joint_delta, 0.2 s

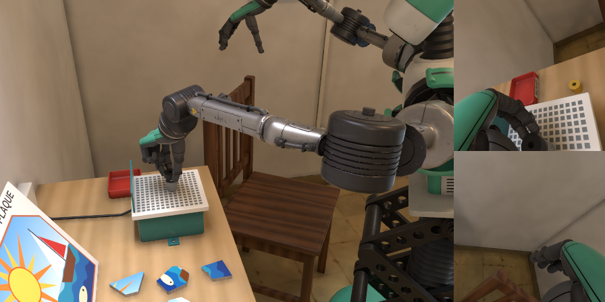R joints 110 41 -65 97 -110 97 -131, 572 -148 296, 0 0 -100, 100 0 0, 96, tips 15 -12 123, 21 106 124, 4 106 125, -13 107 122, -28 104 102. L joints 135 67 -124 97 107 -50 -8, 576 304 128, -1 1 -100, -85 52 1, 24, tips 15 -27 124, 24 -66 125, 7 -67 125, -10 -40 65, -21 -39 59. Torso joints 188. Camera 177 990 593, 32 -82 -47, -93 -36 -1

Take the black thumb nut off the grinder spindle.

R499501500500500499500500 L514507499577282477866482t502483494i499507498m499506498r500500497l501500498
